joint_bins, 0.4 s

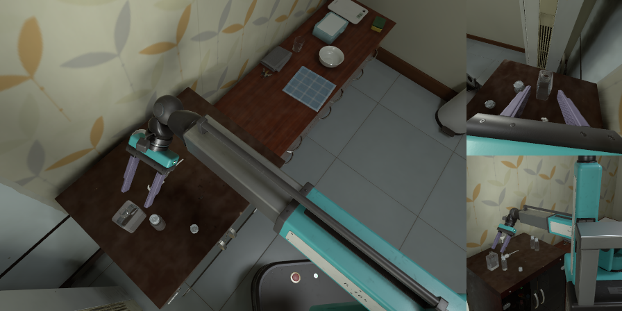R joints -43 83 248 -136 93 -103, 456 631 118, -57 42 -71, 59 81 0, 70. Torso joints 661. Camera 215 426 896, 41 -9 -91, -8 -100 6

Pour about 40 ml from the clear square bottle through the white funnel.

125 123 128 129 121 128 116 128
